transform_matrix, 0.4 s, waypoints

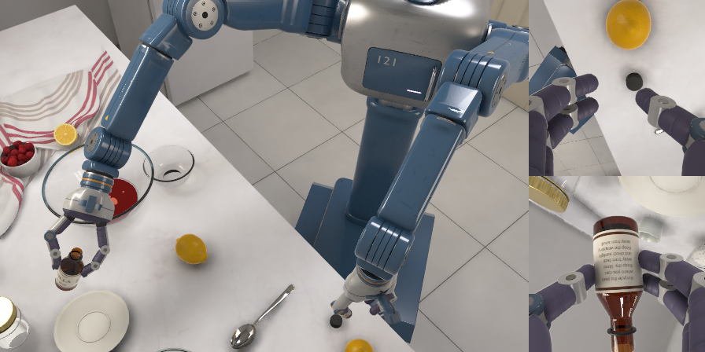R 792 -486 1054, 88 7 -46, -29 86 -42, 33, tips 0 -25 145, 12 25 146, -12 27 147. L 664 47 999, -4 -3 -100, 63 -77 0, 33, tips 0 25 145, 12 -24 147, -12 -24 147. Camera 1126 28 1887, -61 -23 -76, -34 94 0
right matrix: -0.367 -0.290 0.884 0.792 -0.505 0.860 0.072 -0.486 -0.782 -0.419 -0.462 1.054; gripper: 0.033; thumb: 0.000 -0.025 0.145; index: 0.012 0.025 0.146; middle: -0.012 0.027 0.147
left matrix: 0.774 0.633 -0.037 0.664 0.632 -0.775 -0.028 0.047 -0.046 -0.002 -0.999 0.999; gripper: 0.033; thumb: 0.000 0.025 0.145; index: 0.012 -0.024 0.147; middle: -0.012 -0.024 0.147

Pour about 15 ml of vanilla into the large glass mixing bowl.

right matrix: -0.513 -0.125 0.849 0.820 -0.240 0.971 -0.003 -0.458 -0.824 -0.205 -0.528 1.023; gripper: 0.019; thumb: 0.000 0.001 0.135; index: 0.012 0.005 0.139; middle: -0.012 0.005 0.140
left matrix: 0.774 0.633 -0.039 0.664 0.632 -0.775 -0.029 0.047 -0.048 -0.002 -0.999 0.999; gripper: 0.032; thumb: 0.000 0.025 0.146; middle: -0.012 -0.025 0.146
